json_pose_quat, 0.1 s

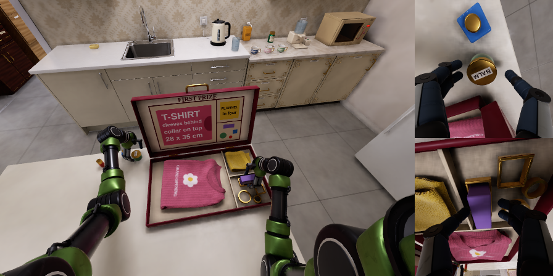R 479 -259 51, -2 25 -97, -100 -7 0, 50, tips 0 -34 146, 12 33 147, -12 34 147. L 709 352 46, 0 0 -100, 89 -46 0, 76, tips 0 47 146, 12 -46 147, -12 -46 147. Base. Head -6 49. Camera 112 -7 819, 65 -7 -75, -10 -100 0
{"right": {"position": [0.479, -0.259, 0.051], "rotation": [0.087, -0.726, 0.675, 0.095], "gripper": 0.050, "thumb": [0.000, -0.034, 0.146], "index": [0.012, 0.033, 0.147], "middle": [-0.012, 0.034, 0.147]}, "left": {"position": [0.709, 0.352, 0.046], "rotation": [0.002, 0.854, 0.521, 0.001], "gripper": 0.076, "thumb": [0.000, 0.047, 0.146], "index": [0.012, -0.046, 0.147], "middle": [-0.012, -0.046, 0.147]}, "base": [0.000, 0.000, 0.000], "head": [-0.099, 0.851]}

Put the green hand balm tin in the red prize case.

{"right": {"rotation": [0.088, -0.726, 0.676, 0.095]}, "left": {"position": [0.709, 0.352, 0.036], "gripper": 0.077, "thumb": [0.000, 0.048, 0.146]}}
